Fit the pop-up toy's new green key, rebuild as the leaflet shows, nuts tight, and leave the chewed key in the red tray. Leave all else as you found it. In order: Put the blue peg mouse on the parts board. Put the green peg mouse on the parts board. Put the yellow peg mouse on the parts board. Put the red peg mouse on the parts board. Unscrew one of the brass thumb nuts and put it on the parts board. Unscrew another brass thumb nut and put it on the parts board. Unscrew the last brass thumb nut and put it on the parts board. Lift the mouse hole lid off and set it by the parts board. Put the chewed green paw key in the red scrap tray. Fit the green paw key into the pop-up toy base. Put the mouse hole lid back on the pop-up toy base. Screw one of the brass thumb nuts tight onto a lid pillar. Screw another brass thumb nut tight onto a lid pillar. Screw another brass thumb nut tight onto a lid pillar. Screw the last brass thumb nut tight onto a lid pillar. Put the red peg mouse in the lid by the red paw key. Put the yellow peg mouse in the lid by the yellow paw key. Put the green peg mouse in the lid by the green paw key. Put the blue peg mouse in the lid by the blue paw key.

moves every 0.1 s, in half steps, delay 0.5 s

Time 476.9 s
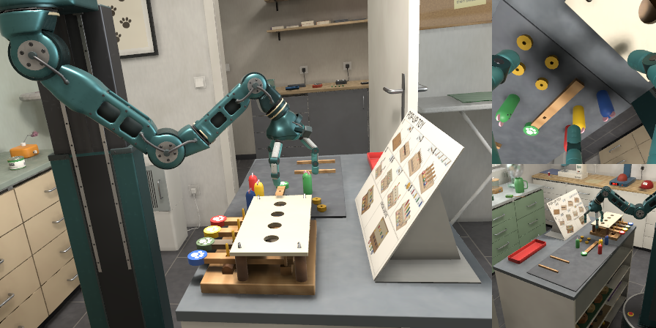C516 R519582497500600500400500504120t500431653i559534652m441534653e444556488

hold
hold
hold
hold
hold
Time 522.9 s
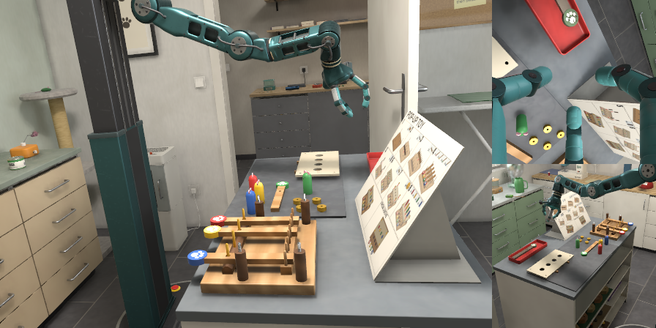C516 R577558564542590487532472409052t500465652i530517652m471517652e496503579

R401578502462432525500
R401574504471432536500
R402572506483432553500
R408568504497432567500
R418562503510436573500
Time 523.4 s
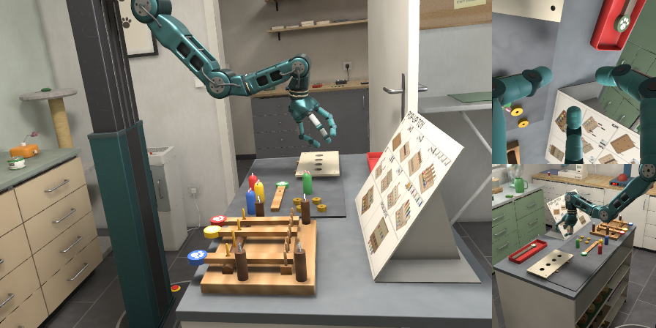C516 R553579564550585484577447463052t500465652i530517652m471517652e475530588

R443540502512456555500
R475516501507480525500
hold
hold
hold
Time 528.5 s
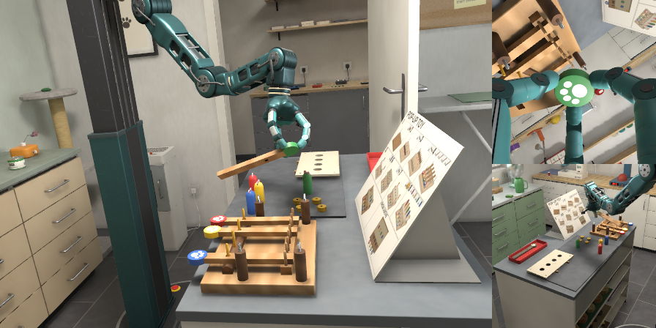C516 R519562493504566425528427437035t500474651i523513651m478513651e472523567

R414478453493594458500
R419484460496594455500
R426488466497594452500
R433490469497594452500
R441494473498592449500
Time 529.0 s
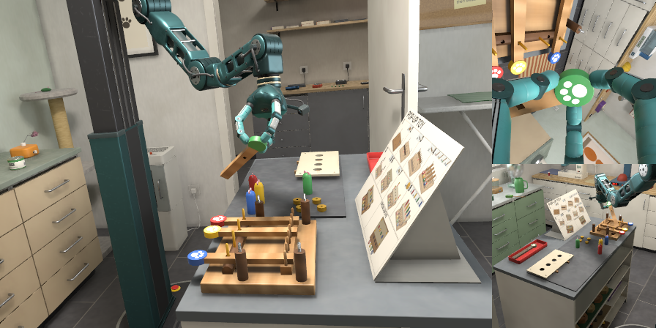C516 R498553475468565431459425448035t500474651i523513651m478513651e468516554

R449494472501590446500t500513494m517491492
R457496471503588445500
R464494466503586444500
R470508466501578446500
R477524466501568451500
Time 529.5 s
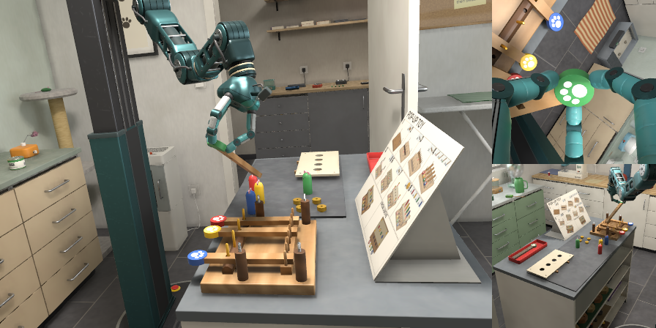C516 R478549465452581466413453510035t500474651i523513651m478513651e459510543

R485524478502546465500
R495512491500520483500
hold
hold
hold
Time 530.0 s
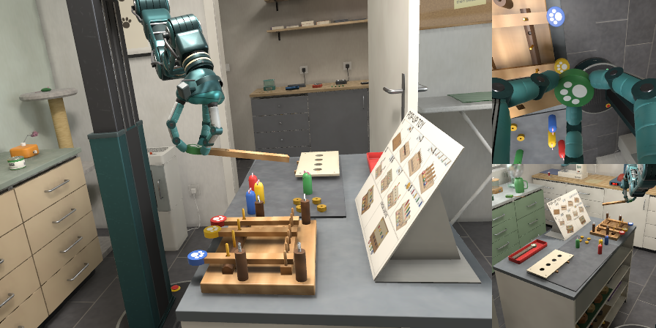C516 R468549457484599496434492575035t500474651i523513651m478513651e447506534

hold
hold
R498500501
hold
hold
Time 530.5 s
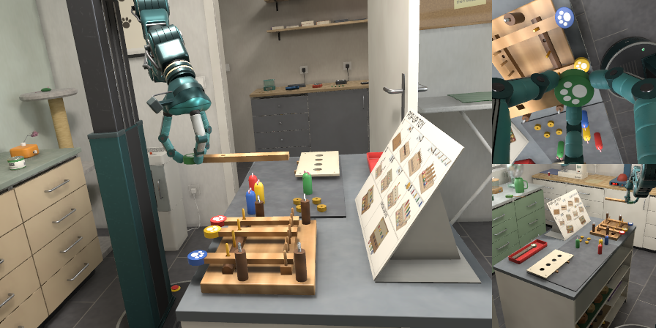C516 R466552454499600499451501587035t500474651i523513651m478513651e443507534

hold
R498504501
R498514501e500514500
R500530500e500530500
R500544500e500542500
R500552500e500546500
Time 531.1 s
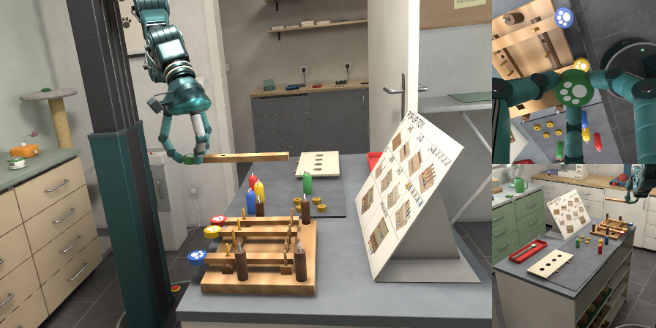C516 R466552455499600498450501587035t500474651i523513651m478513651e443507534

R500552500e500544500
R501546502e500542500
R501536502e500540500
R501536502e500540500
R500536500e499538498
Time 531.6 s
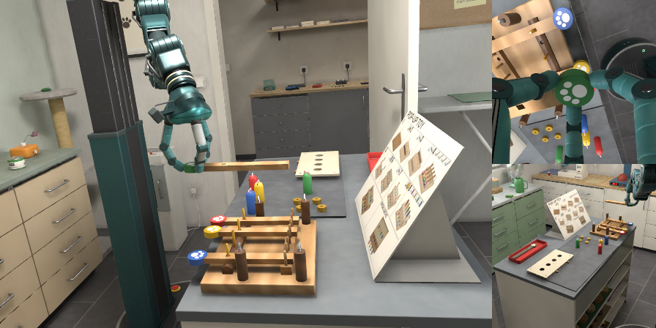C516 R466558455499600498450501587035t500474651i523513651m478513651e443512534

R500540500e500540500
R500538500e499540498
R500538500e500540500
R500538500e500540500
R500536500i482489492m518491492e500540500
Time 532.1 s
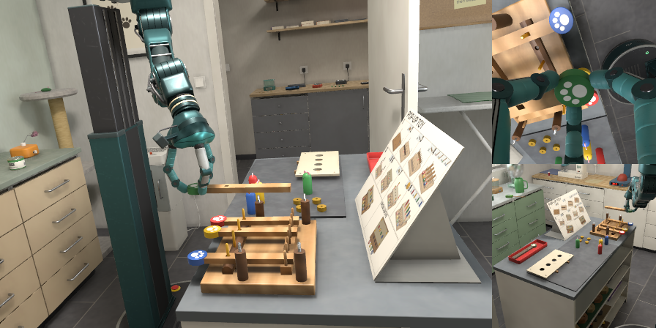C516 R466570455499600498450501587035t500474651i523513651m478513651e443523534

R500528500e499538498
R500514500e501524497
hold
Rm518491492
Rm518491492
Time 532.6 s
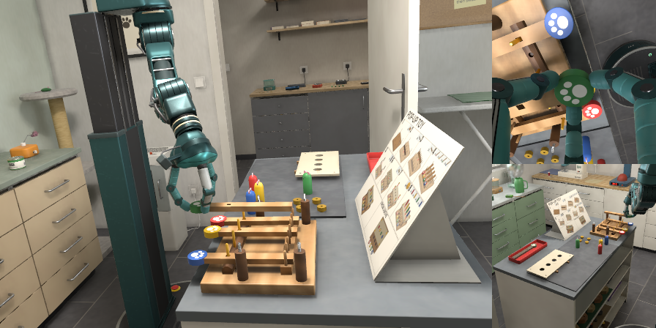C516 R466581455499600498450501587035t500474651i523513651m478513651e443534534

Rm518491492
Ri482489491m518491491
R501516502i482489491m518491491
R503534501m518491492
R503534501m518491492
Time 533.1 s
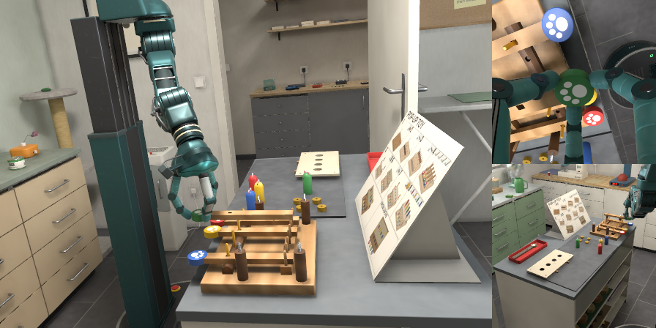C516 R466585454499600498450501587035t500474651i523513651m478513651e443539534

Rm518491492
R500502500m518491492
Ri482489491m518491491
Ri482489491m518491491
R499502498m518491492
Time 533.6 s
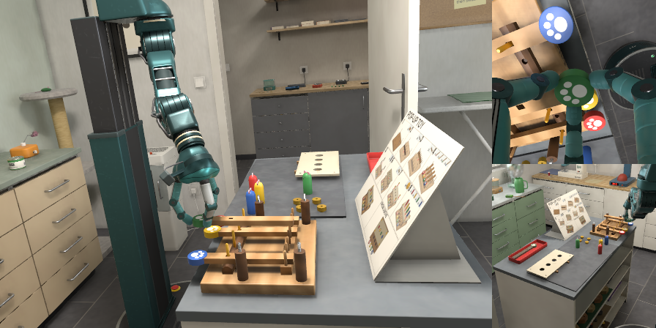C516 R466589455499600499450501587035t500474651i523513651m478513651e443540534

R499504498502500499500m518491492
R499510498m518491492
R500518500i482489491m518491491
R500522500i482489491m518491491
R500520500m518491492
R500514500m518491492
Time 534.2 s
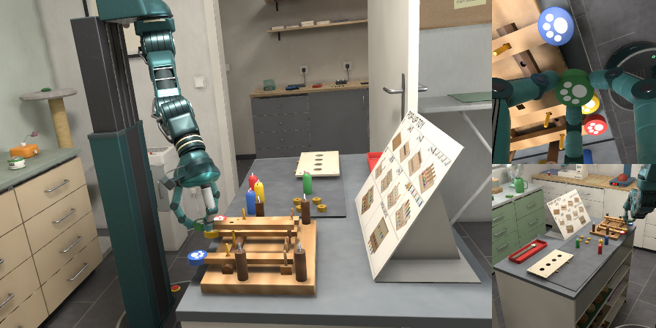C516 R466590454499600499450501587035t500474651i523513651m478513651e443540535

Rm518491492
Ri482489491m518491491
Ri482489491m518491491
Ri482489491m518491491
R501514502m518491492
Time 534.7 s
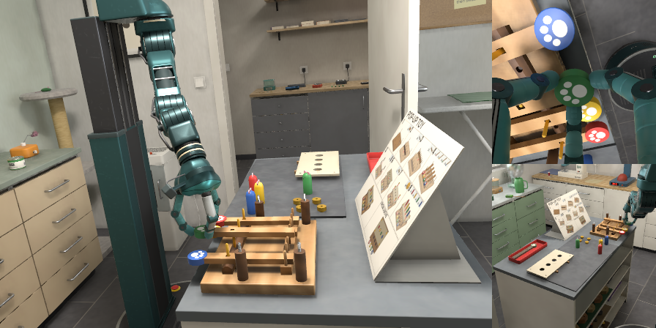C516 R466595454499600499450500587035t500474651i523513651m478513651e443539534

R500534500m518491492
R500538500m518491492
R500526500i482489491m518491491
R500512500i482489491m518491491
Ri482489491m518491491
Ri482489491m518492492
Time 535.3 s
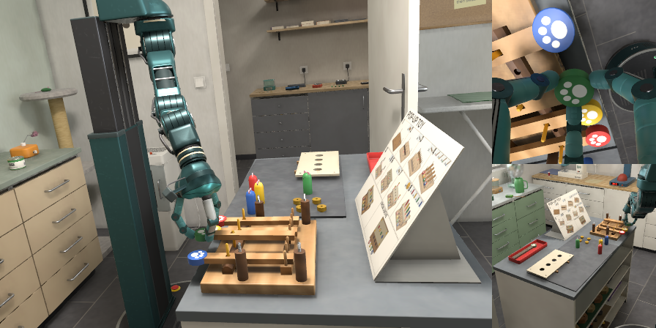C516 R466597454499600499450500587035t500474651i523513651m478513651e443539534

Ri482489491m518492492
Rt500512495i484490492m516492493
Rt500505498i493495497m508497497
Rt500499500i500500501m500500501
Rt500499500i501500500m499500500
Rt500499500i501501500m499501500
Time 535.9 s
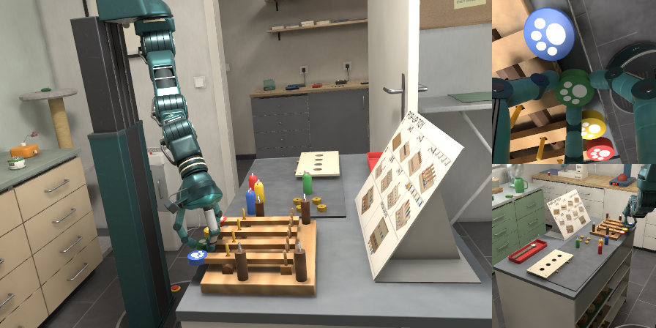C516 R466602454499600499450500587035t500474651i523513651m478513651e443539534

Rt500498500i501501499m498501499
Rt500500499i500500499m500500499
R500474500500502500500t500494500i505503500m494504500
R500438500t500488501i510506501m489507501
R501408502499494503500t500482501i515509501m484509501
R502398506496486508500t500480501i517510501m483510501
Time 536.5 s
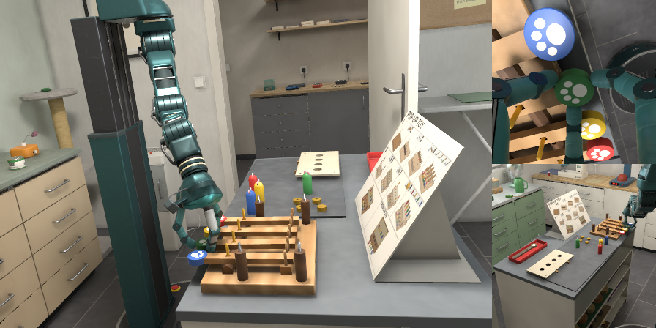C516 R466602454499600499450500587040t500472651i525514652m476514652e443539534

R510412509487460524500t500481500i517510500m483510500
R519438516476430545500t500481500i517510500m483510500
R533458520470410556500t500484500i516509500m484509500
R545464518466404557500
R559462516464406554500
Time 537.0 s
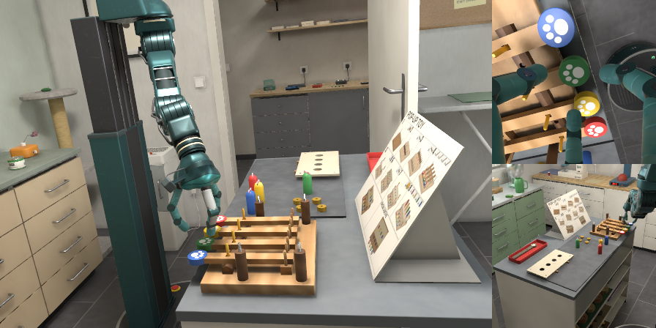C516 R466588454498600498448501586068t500457652i536521652m464521652e443539534

R571458519464406552500
R582458521463410550500
R589460523463416545500
R593464527466424540500
R593466532469430537500
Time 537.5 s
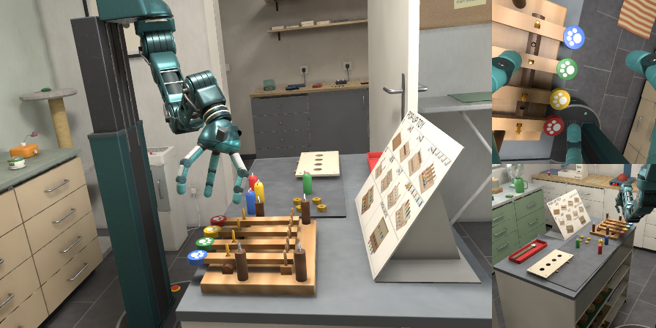C516 R473574457471588462408485535118t500432652i559534653m442534653e450545541

R593470538472436534500
R592472541472438529500
R591478545472442527500
R589480550473444525500
R587482555473446525500
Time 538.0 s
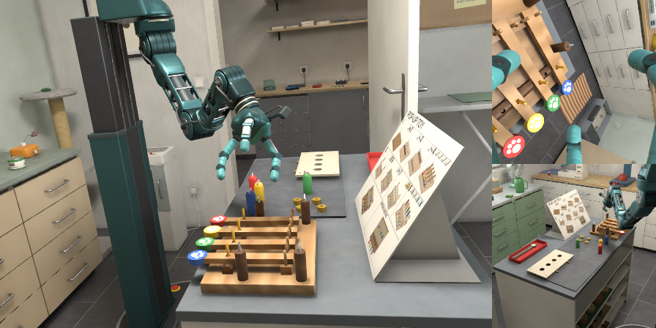C516 R496562462487558419418448476120t500432652i560534653m441534653e458553552

R583486559475448524500
R582488561474450522500
R579490565475450520500
R577492570475452520500
R574494573475452520500
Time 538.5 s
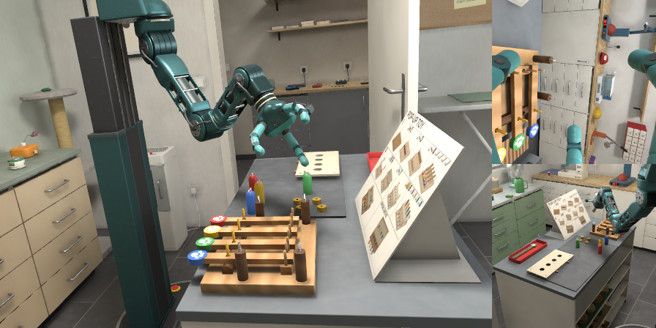C516 R521555474522536410455422457120t500432652i560534653m441534653e464556560

R571496576475452520500
R567500578475452520500
R564502581475454520500
R561504584475454518500
R555506586475452518500
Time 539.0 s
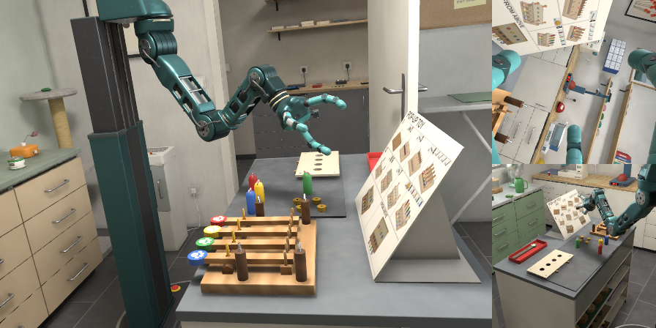C516 R543552491556524420491407465120t500432652i560534653m441534653e468558567

R551508588475452518500
R547510592474454516500
R543514593474454516500
R539516594472452517500
R535516596472452517500
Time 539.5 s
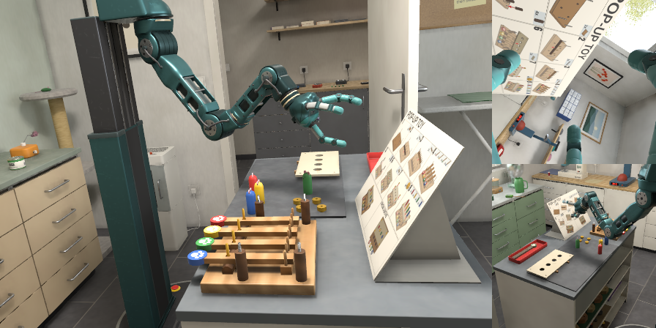C516 R559552511579521442516402487120t500432652i560534653m441534653e471559573

R530520598472452517500
R526522599472452517500
R521526599472450517500
R517528598469450516500
R513530598469448516500
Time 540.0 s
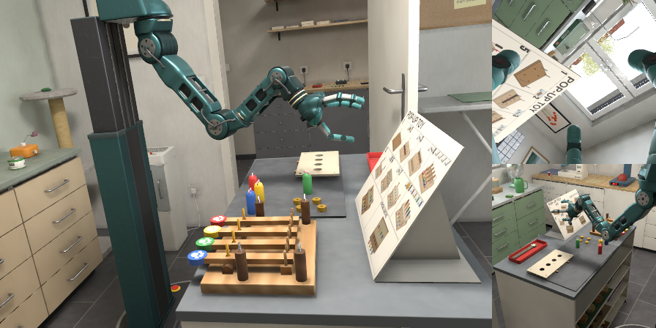C516 R573556538594525478530408524120t500432652i560534653m441534653e474560580

R508532597469446516500
R503536595468444516500
R499540594464444518500
R494542594461440516500
R488546594461436516500
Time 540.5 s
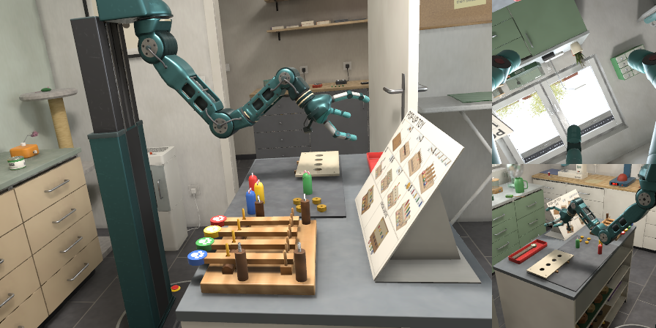C516 R579563565592538512524424560120t500432652i560534653m441534653e476561587

R484552589457432516500
R480556584453428517500
R475560577447420519500
R474564569443414519500
R476564556439410518500
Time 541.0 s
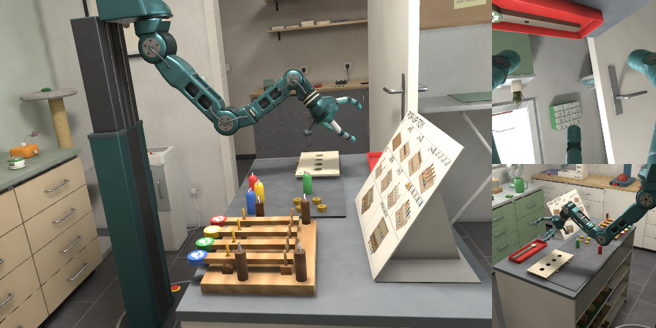C516 R578574591570559540494449586120t500432652i560534653m441534653e479560594

R477560542438408517500
R483552528437406515500
R489544517438410512500
R496528508454436508500
R499512503478470504500
